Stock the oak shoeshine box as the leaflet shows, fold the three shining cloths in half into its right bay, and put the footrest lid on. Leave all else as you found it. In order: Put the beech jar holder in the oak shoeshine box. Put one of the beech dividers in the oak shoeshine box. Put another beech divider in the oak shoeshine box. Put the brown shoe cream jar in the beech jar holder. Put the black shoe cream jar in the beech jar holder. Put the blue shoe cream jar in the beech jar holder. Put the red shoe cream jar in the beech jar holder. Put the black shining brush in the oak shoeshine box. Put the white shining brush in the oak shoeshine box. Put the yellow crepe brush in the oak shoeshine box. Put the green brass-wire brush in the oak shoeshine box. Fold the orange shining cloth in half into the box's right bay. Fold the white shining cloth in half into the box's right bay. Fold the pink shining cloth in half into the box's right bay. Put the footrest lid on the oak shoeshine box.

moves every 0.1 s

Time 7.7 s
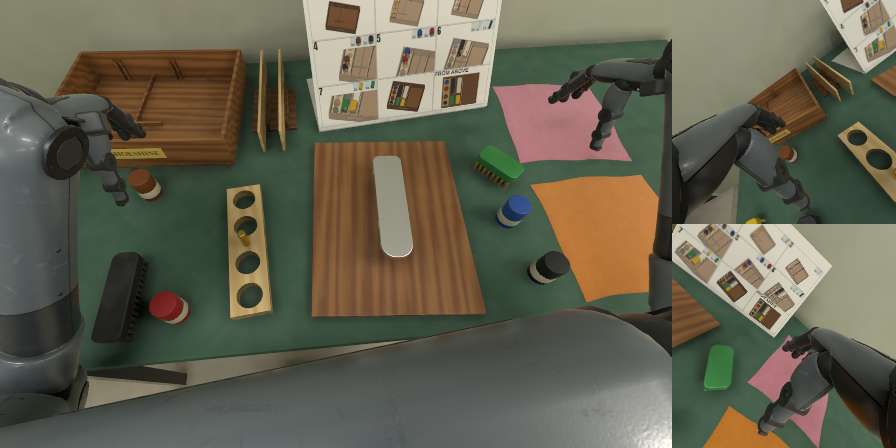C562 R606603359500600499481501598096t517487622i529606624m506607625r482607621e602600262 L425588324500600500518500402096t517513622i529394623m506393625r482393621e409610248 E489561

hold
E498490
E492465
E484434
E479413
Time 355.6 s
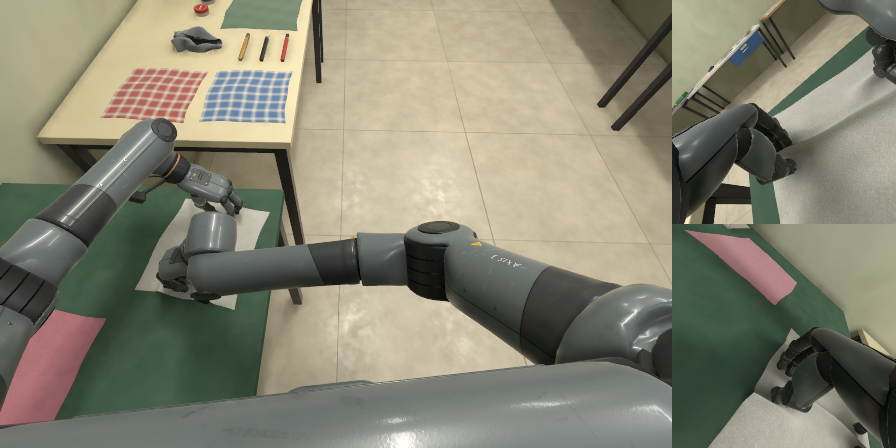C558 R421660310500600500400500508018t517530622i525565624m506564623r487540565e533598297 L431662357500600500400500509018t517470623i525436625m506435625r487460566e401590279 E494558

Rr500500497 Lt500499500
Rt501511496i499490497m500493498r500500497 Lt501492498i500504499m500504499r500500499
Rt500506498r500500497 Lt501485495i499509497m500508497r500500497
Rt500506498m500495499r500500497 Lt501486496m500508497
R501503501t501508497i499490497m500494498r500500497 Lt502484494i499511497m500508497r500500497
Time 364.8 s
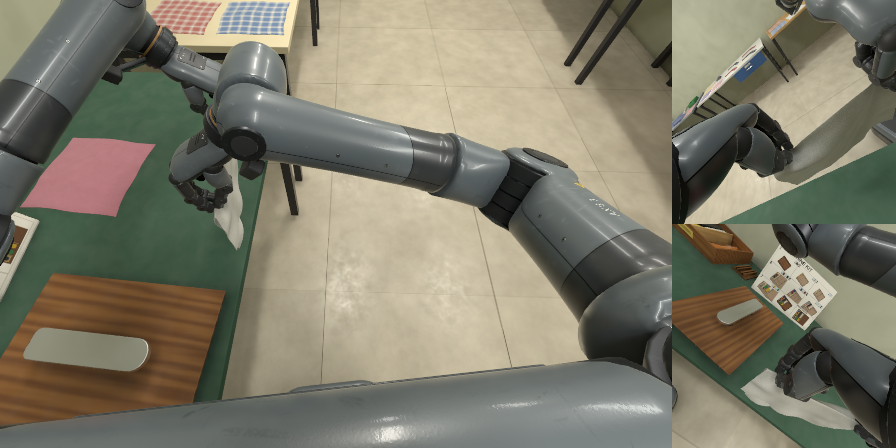C558 R449605324501600500400501493000t518544621i524557625m506552623r486542556e558580313 L446604371499600500400499494000t517457622i524444624m506447624r486457557e398571290 E494558

B500500505
B501500512
B501500522
L499499498 B500500530
R498500498 L498499498 B500500537
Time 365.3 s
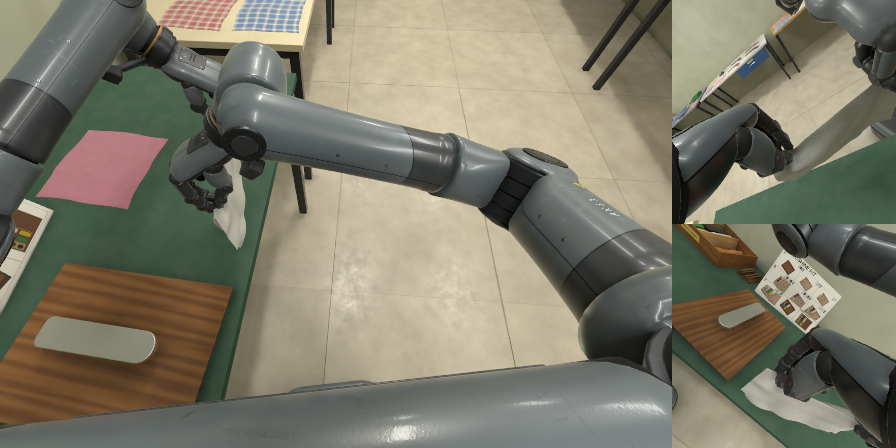C559 R449605324501600500400501493000t518544621i524557625m506552623r486542556e558580312 L445605371499600500400499494000t517457622i524444624m506447624r486457557e398571289 E494558

B500500543
L499500500 B500500549
B500500554
B500500560
R499499499 B500500566
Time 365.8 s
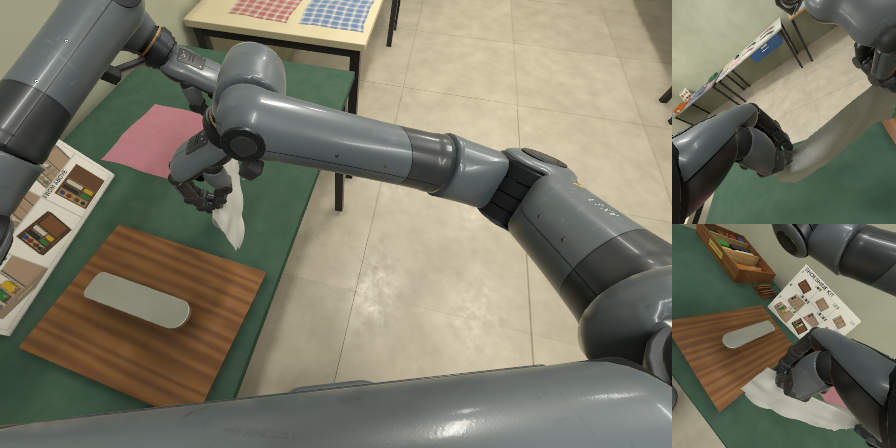C559 R449605324501600500400501493000t518544621i524557625m506552623r486542556e558580312 L445605371499600500400499494000t517457622i524444624m506447624r486457557e398571289 E494558

L499500499 B500500571
B500500574
R500500499 B500500578
R500500499500499500500 B500500581
B500500584
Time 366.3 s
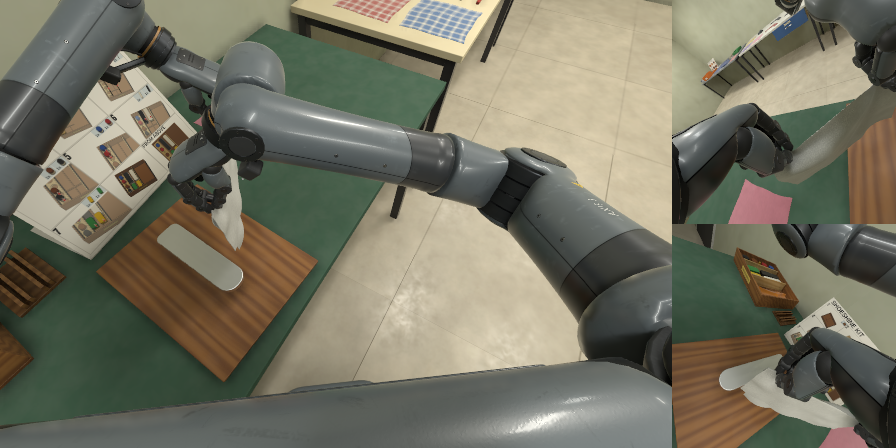C559 R449605324501600500400501493000t518544621i524556625m506552623r486542556e557580312 L445605371499600500400499494000t517457622i524444624m506447624r486457557e398571289 E494558

L499499499 B500500585
B500500586
B500500586
B500500586
B500500584
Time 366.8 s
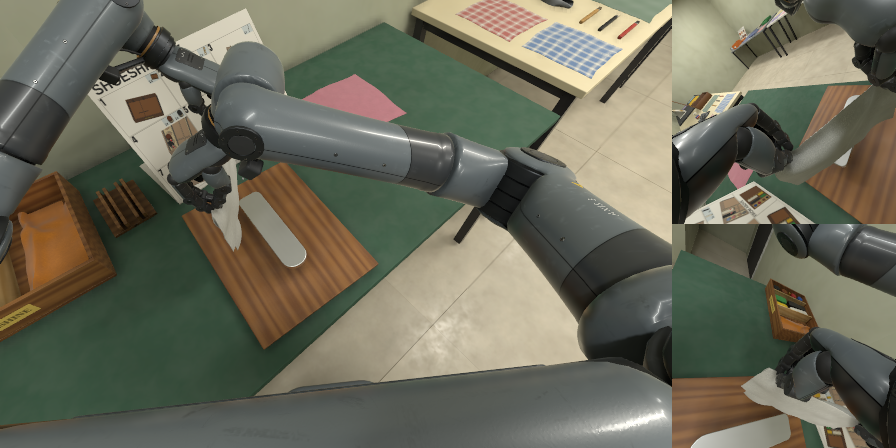C559 R449605324501600500400501492000t518544621i524556625m506552623r486542556e557580312 L445605371499600500400499494000t517457622i524444624m506447624r486457557e398571288 E494558

B500500582
B500500579
L501500500 B500500576
B500500572
B500500567
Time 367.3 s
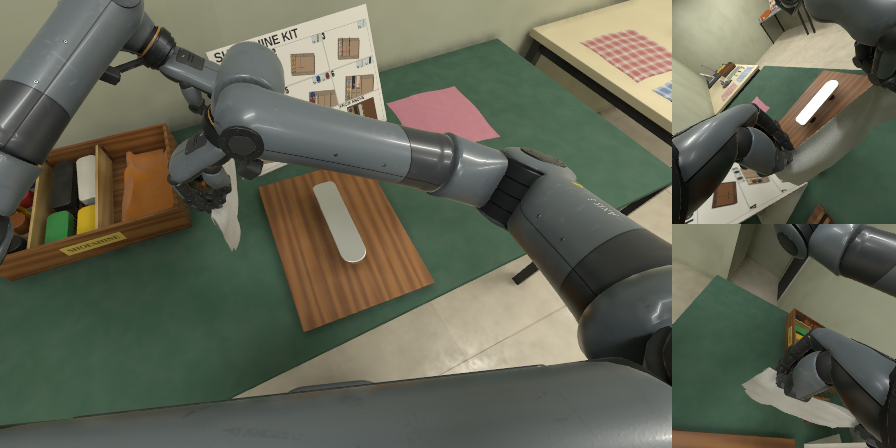C559 R449605324501600500400501492000t517544621i524556625m506552623r486542556e558580312 L445605371499600500400499494000t518457622i524444624m506447624r486457557e398571289 E494558

B500500562
L501499500 B500500556
B500500551
Lt502480491 B500500544
R501500500 L501500500 B500500537
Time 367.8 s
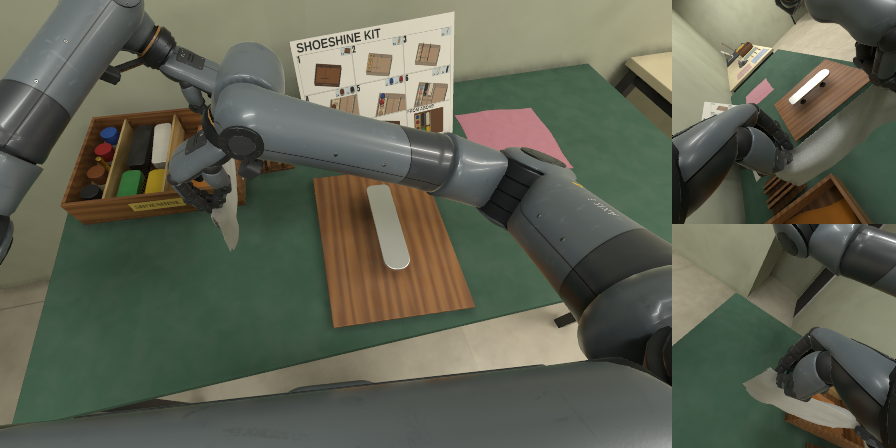C559 R449605324501600500400501492000t517544621i524556625m506553623r486542556e558580312 L445605371499600500400499494000t518457622i524444624m506447624r486457557e398571289 E494558

B500500530
R502499500 L502500500 B500500523
R502499500500501500500 B500500515
L502500500 B500500507
R501500500 B503500502
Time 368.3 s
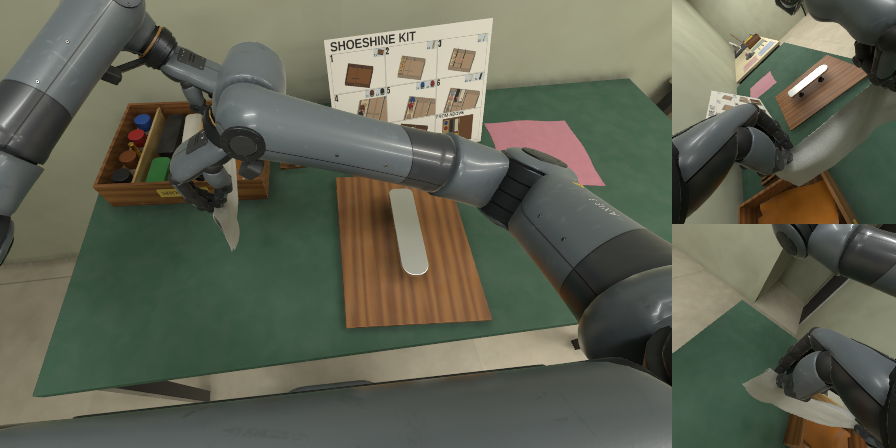C559 R449605324501600500400501493000t517544621i524556625m506553623r486542556e558580312 L445605371499600500400499494000t518457622i524444624m506447624r486457557e398571289 E494558

B512500500
B525500501
B537500501
B546500502
B553500503
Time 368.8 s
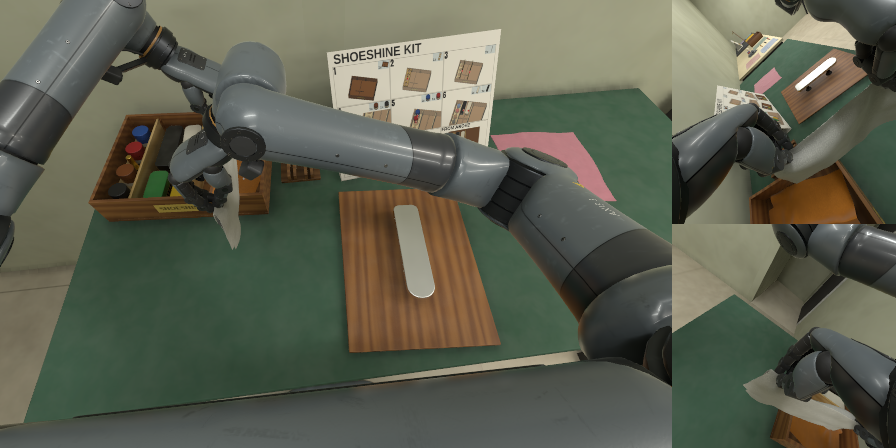C558 R449605324501600500400501493000t517544621i524556625m506553623r486542556e558580313 L446605371499600500400499494000t518457622i524444624m506447624r486457557e398571289 E494558

B558500503
B559500503
L500499500 B558501504
B554501504
B547500502
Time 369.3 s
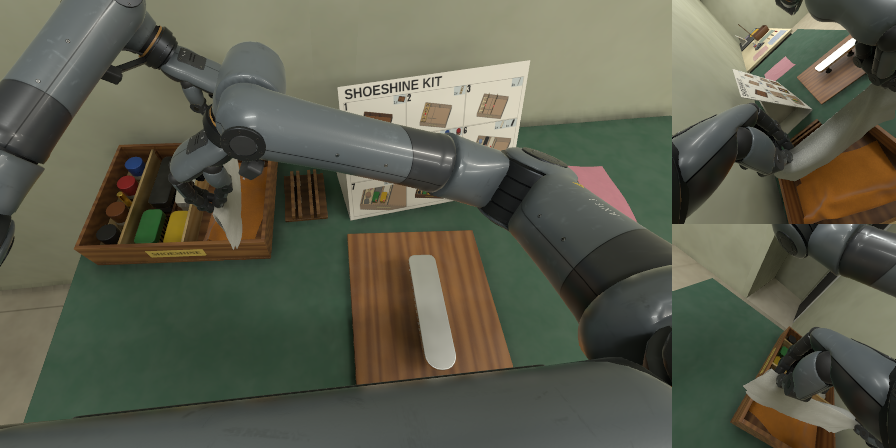C559 R449605324501600500400501493000t517544621i524556625m506553623r486542556e558580312 L445605371499600500400499494000t518457622i524444624m506447624r486457557e398571288 E494558

B538500499
B527500500
B515500501
hold
hold
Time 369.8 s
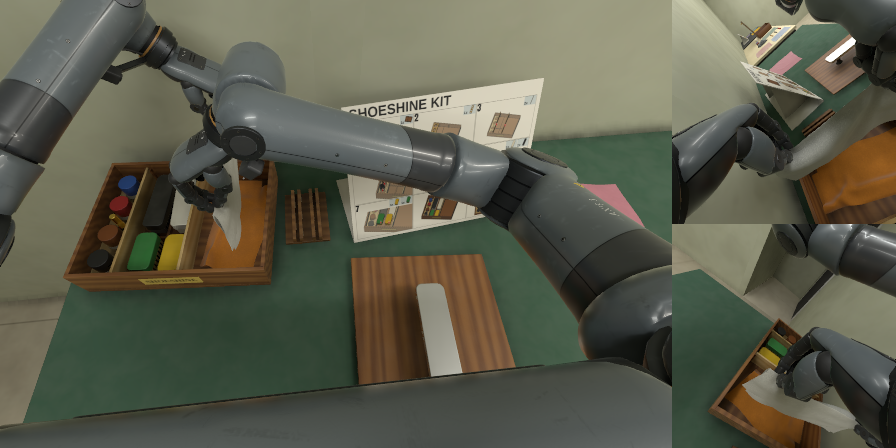C559 R449605324501600500400501493000t517544621i524556625m506553623r486542556e558580311 L445605371499600499400499494000t518457622i524444624m506447624r486457557e398571288 E494558

hold
hold
hold
hold
hold
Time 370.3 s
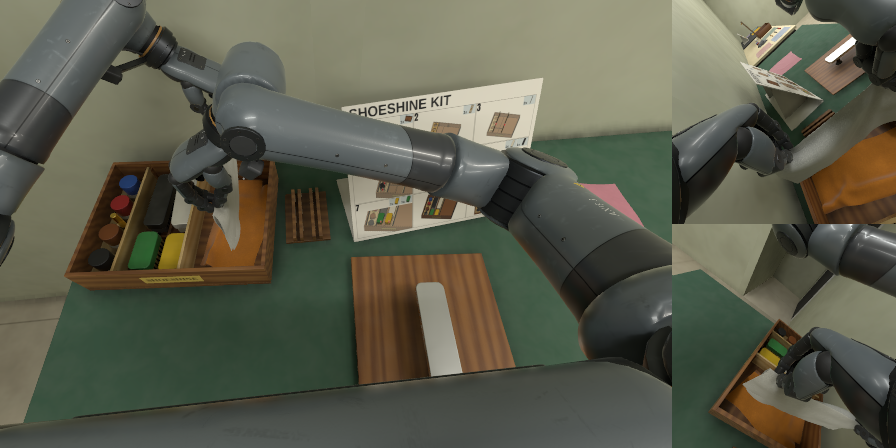C559 R449605324501600500400501493000t517544621i524556625m506553623r486542556e558580312 L445605371499600500400499494000t518457622i524444624m506447624r486457557e398571289 E494558

hold
hold
hold
hold
L501502501
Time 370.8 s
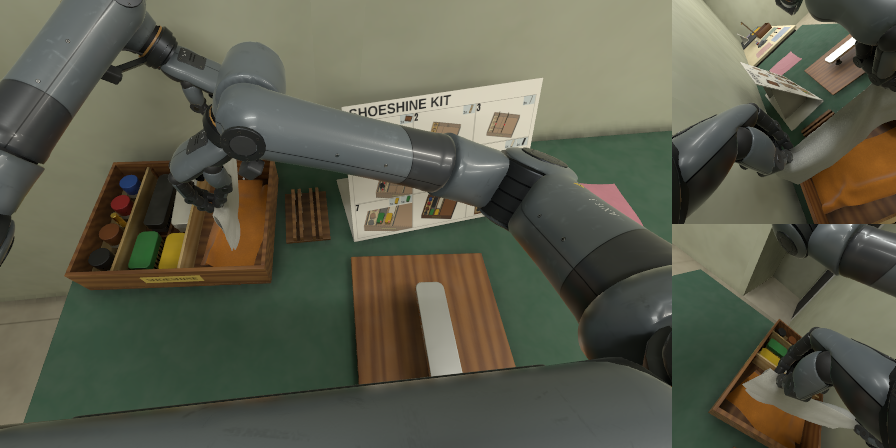C559 R449605324501600500400501493000t517544621i524556625m506553623r486542556e558580312 L445605371499600500400499494000t518457622i524444624m506447624r486457557e398571289 E494558

R501501501 L502503501
L503506501
R502502502500501500500 L504508502500501500500
R502503503 L505510502
R502505503 L505511503
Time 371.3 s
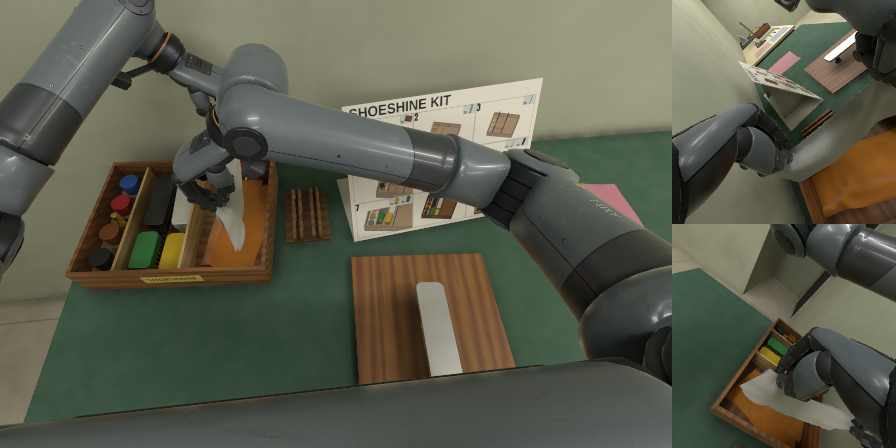C559 R450606325501600500400501494000t517544621i524556625m506553623r486542556e558581312 L447608372499600500400499495000t518457622i524444624m506447624r486457557e400572290 E494558

R503505503500501501500 L505511502500501499500
R503506502 L505511502
R503507501 L505511502
R503508501 L505511501
R503508501500501500500 L505511501501501500500
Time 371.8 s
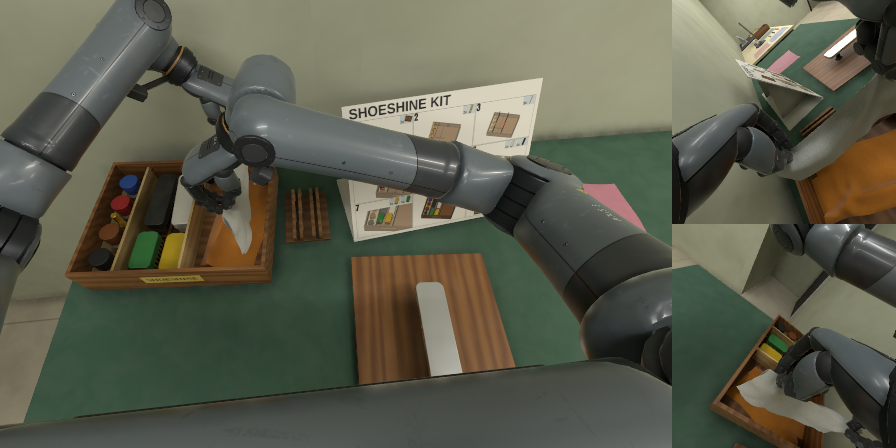C559 R451610326500600500400500495000t517544621i524556625m506553623r486542556e560582311 L450614373500600500400500496000t518457622i524444624m506447624r486457557e402575291 E494558

R502509501 L504511501
R503510500 L504511500
R503510500 L504511500
R503511500500501500500 L505511500500501500500
R503511500 L505511501
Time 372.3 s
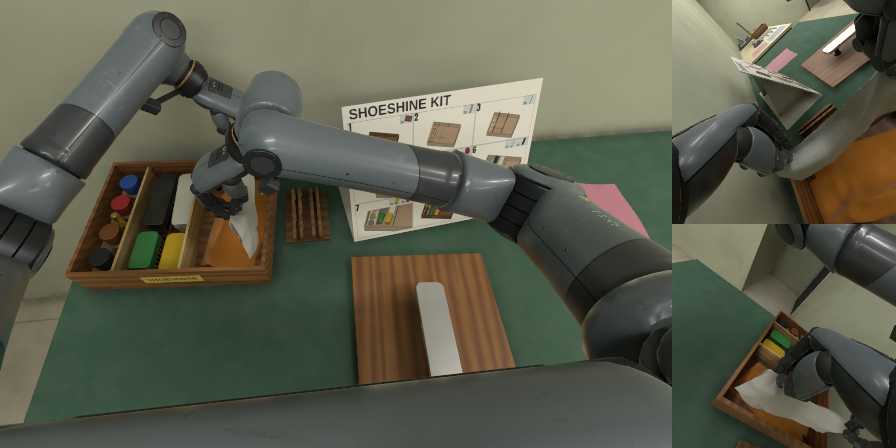C559 R452615327500600500400500496000t517544621i524556625m506553623r486542556e562585309 L452620373500600500400500497000t518457622i524444624m506447624r486457557e404577291 E494558

R503512500 L504512501
R502512500 L503512500
R502512500 L503512500
R502511500500501500500 L503512500500501500500
R502511500 L503511500
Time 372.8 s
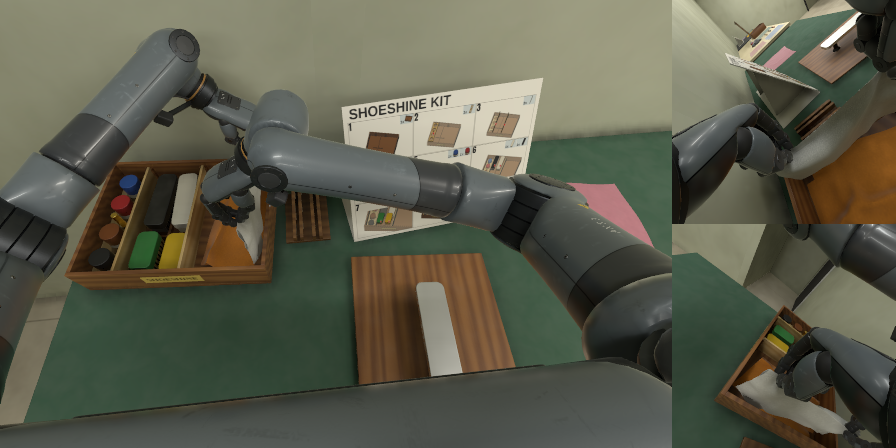C559 R454621327500600500400500497000t517544621i524556625m506553623r486542556e564587307 L454627374500600500400500498000t518457622i524444624m506447624r486457557e407579291 E494558

R502510500 L503509500
R502507500 L502507500
R501505500 L501505500
L500503500
hold
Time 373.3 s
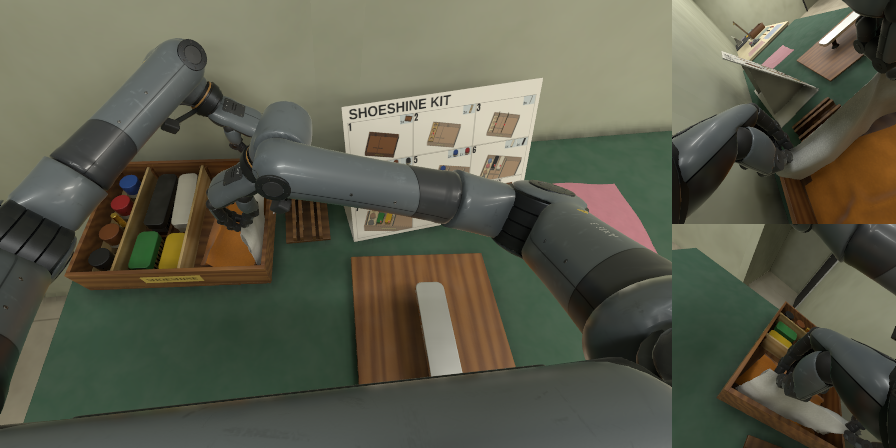C559 R454625327500600499400500498000t517544621i524556625m506553623r486542556e564589306 L455631374500600500400500499000t518457622i524444624m506447624r486457557e408580291 E494558

L500500500
hold
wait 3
R499501499 L498500499
R498502499 L495501499500499500500
R497504498500499500500 L492502498
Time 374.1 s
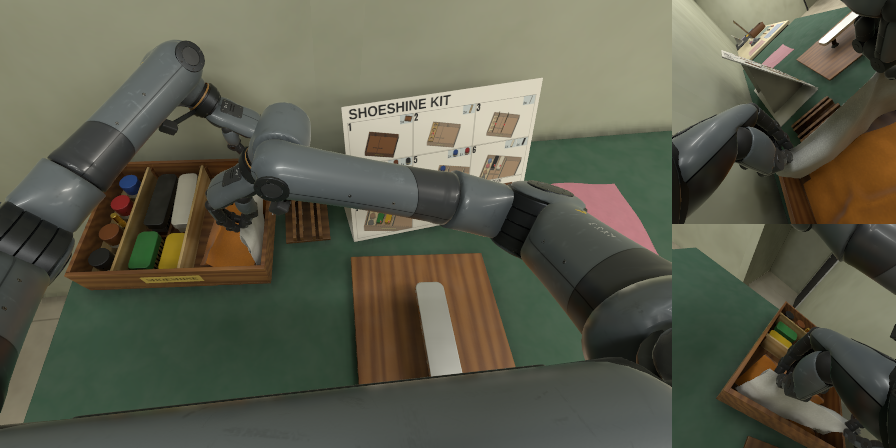C559 R454625327500600500400500498000t517544621i524556625m506553623r486542556e564589306 L453631373500600500400500498000t518457622i524444624m506447624r486457557e407580291 E494558

R496506498501498500500 L491503498500498500500
R495508498501498500500 L491504498500498500500
R496509498500498501500 L490506499500498500500
R497511499500498501500 L490508499500498501500
R497513500500498501500 L492509500
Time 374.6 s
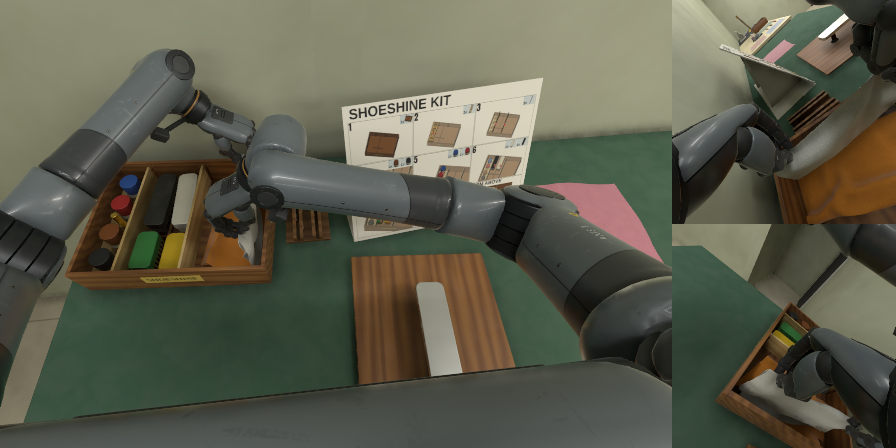C559 R451630326499600500400499494000t517544621i524556625m506553623r486542556e562590306 L448634373499600500400499494000t518457622i524444624m506447624r486457557e405582289 E494558

R496513500 L493509500500499501500
R495512499500499501500 L493510500500498501500
R495512499500499501500 L492510499
R494512499500499502500 L492509499500499502500
R493511499 L492509499
